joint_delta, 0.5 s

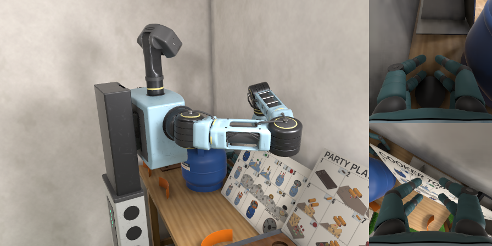R joints 86 46 -76 118 -99 90 -45, 461 -118 992, 25 11 -96, 42 -91 0, 32, tips 19 -24 131, 19 24 131, -19 24 131, -19 -24 131. L joints 54 40 -85 54 141 -65 -22, 499 169 731, -7 -82 -57, -100 9 0, 16, tips 18 16 131, 19 -16 131, -19 -16 131, -19 16 131. Torso joints 661. Base. Camera -308 -1053 1466, 39 87 -31, 90 -42 -5

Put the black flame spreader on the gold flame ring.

R500500500500500500500499t500501500i500500500m500500500r500500500 L513567497516451478504499t500500500i500500500m500500500r500500500 B500500500
